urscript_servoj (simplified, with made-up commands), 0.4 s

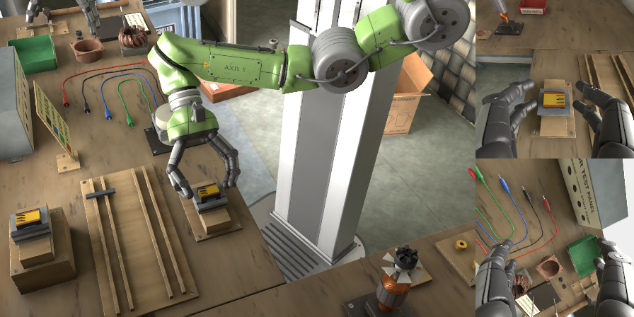R joints 42 -28 86 68 122 151 119, 390 -454 174, 19 -8 -98, 73 -65 20, 126, tips 18 -74 147, 18 74 147, -18 74 147, -18 -74 147. L joints -43 -32 76 54 75 145 -47, 408 129 75, 25 70 -67, 94 -34 0, 64, tips 18 40 147, 18 -40 147, -18 -38 146, -18 39 146. Torso joints 747. Base. Camera 756 615 695, -48 -56 -68, -76 65 0
right: servoj([0.7368, -0.4931, 1.4926, 1.1861, 2.1337, 2.6279, 2.0773])
right: rq_move(0)
right: set_thumb([0.018, -0.074, 0.147])
right: set_index([0.018, 0.074, 0.147])
right: set_middle([-0.018, 0.074, 0.147])
right: set_ring([-0.018, -0.074, 0.147])
left: servoj([-0.7437, -0.5648, 1.3217, 0.9339, 1.3072, 2.5345, -0.8278])
left: rq_move(125)
left: set_thumb([0.018, 0.040, 0.147])
left: set_index([0.018, -0.040, 0.147])
left: set_middle([-0.018, -0.038, 0.146])
left: set_ring([-0.018, 0.039, 0.146])
set_torso([0.747])
set_base([0.000, 0.000, 0.0000])

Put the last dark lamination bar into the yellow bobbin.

right: servoj([0.7361, -0.4900, 1.4908, 1.1841, 2.1340, 2.6272, 2.0785])
left: servoj([-0.7219, -0.3865, 1.3338, 0.8118, 1.3267, 2.5743, -0.9110])
left: rq_move(123)
left: set_index([0.018, -0.041, 0.147])
left: set_middle([-0.018, -0.040, 0.146])
left: set_ring([-0.018, 0.040, 0.146])
